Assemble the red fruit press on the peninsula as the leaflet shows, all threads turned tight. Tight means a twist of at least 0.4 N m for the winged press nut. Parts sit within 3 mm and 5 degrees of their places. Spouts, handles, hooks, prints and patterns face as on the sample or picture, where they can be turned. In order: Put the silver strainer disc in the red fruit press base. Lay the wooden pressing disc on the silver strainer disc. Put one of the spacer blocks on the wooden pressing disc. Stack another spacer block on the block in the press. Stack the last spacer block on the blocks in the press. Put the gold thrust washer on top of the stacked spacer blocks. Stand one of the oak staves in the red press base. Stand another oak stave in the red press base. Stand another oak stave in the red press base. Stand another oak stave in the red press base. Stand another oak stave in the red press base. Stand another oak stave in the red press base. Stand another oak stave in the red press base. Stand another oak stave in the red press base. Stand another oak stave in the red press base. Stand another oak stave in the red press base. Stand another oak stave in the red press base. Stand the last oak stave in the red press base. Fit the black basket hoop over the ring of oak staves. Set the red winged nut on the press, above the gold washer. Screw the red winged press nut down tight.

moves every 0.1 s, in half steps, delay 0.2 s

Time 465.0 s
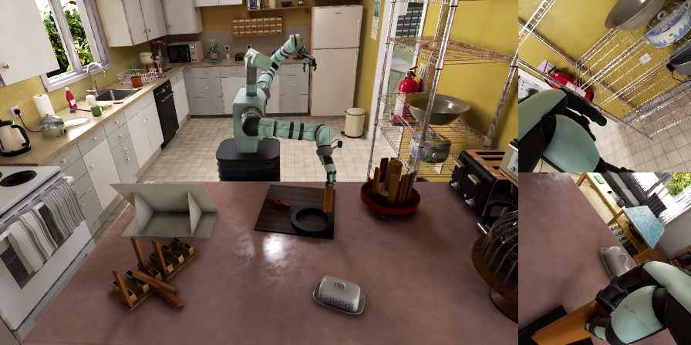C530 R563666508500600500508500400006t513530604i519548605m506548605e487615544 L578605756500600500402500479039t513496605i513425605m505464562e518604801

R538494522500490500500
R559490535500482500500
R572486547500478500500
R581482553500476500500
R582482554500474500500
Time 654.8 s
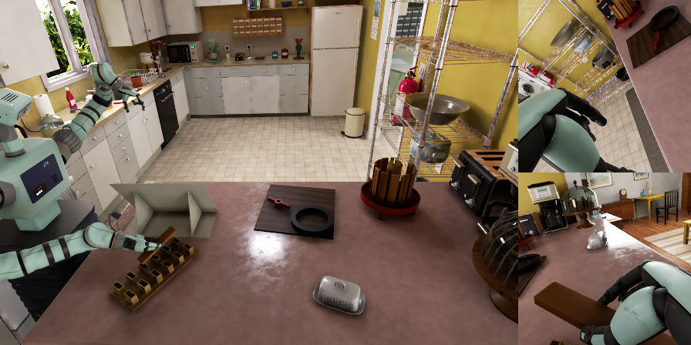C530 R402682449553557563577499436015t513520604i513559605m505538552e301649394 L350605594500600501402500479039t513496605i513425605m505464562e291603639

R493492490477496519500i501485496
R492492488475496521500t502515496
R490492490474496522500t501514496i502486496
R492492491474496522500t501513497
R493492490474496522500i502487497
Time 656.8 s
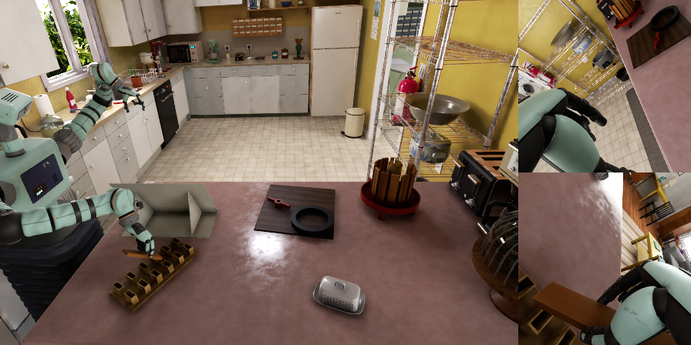C530 R394683437484597482584504446016t512520605i514559605m505538552e322627413 L350605594500600501402500479039t513496605i513425605m505464562e291603639

R492506491473498518500
R492506491473498518500t503516496i501484496
R492506491474496519500
R492506491474496519500
R492506488473496518500
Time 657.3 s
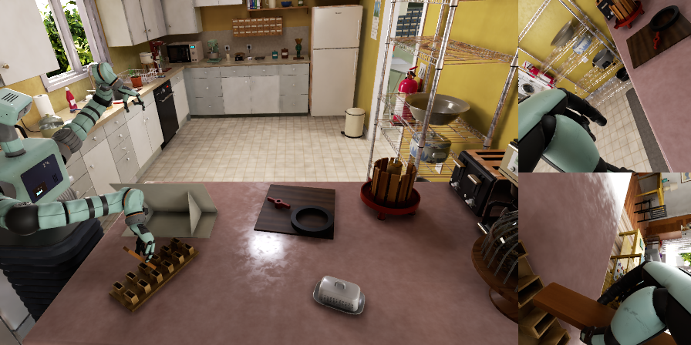C530 R392685433468585458585506448016t513520605i513559605m505538552e327628422 L350605594500600501402500479039t513496605i513425605m505464562e291603639

R492506488473496518500t501515496i501486496
R490506490474496519500t500514496
R492504491477496516500t500513497i501487497
R493504493483498511500
R494502494490498507500t501514497
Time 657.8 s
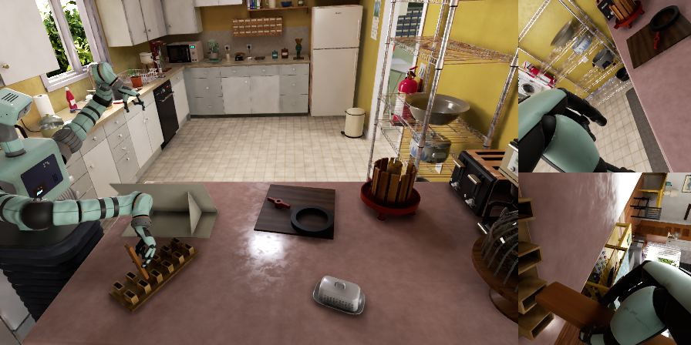C530 R390686430457565437586508449016t513520605i512559605m505538552e331631430 L350605594500600501402500479039t513496605i513425605m505464562e291603639

hold
hold
Rt500513497
Rt500512497i502488497
hold
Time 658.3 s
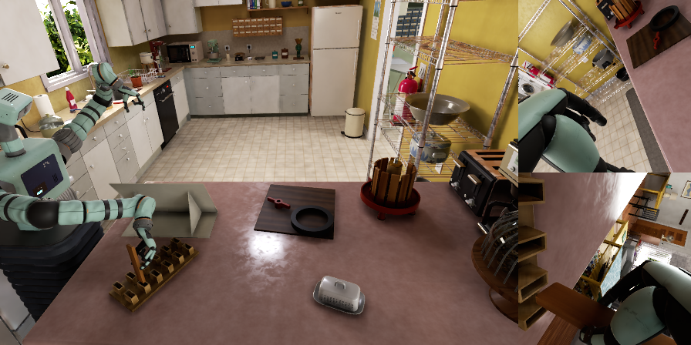C530 R390687429455559433586508450016t513520605i512559605m505538552e331632431 L350605594500600501402500479039t513496605i513425605m505464562e291603639

R497500500503500500500t501511497i502489497
R497508500506496500500t501512497i502488497
R497512497506496500500t501514497i502487497
R497514497t501518495i502483495
R497514500t502519495i503482495
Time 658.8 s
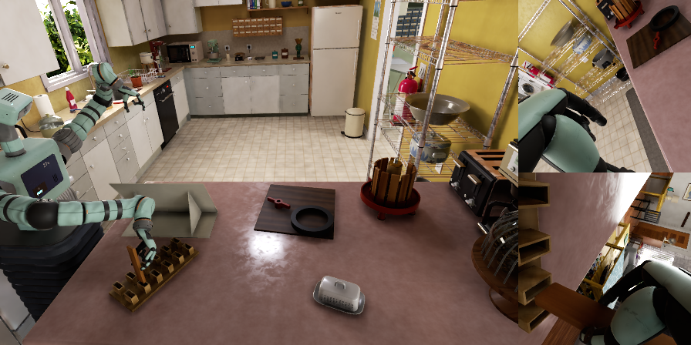C530 R390689429456560434587510452016t513520604i513559605m505538552e331633430 L350605595500600501402500479039t513496605i513425605m505464562e291603639

R497512500i503481494
R497514497
R496520498
R497524500t501519495i502482495
R497524500
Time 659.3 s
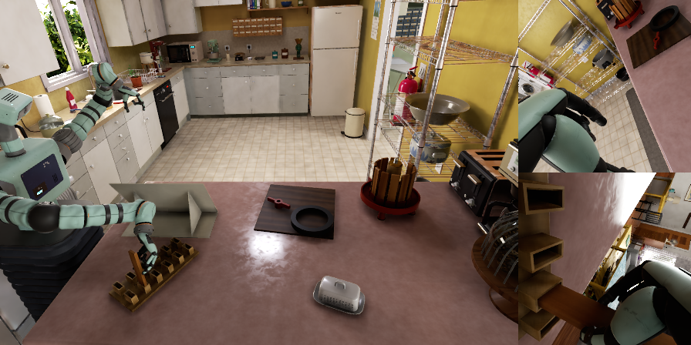C530 R390694429456560434587510452016t513520605i513559605m505538552e331636431 L350605595500600501402500479039t513496605i513425605m505464562e291603639

R496516498
hold
R499498499t501516495i503483495
Rt501515496i502484496
Ri502485496
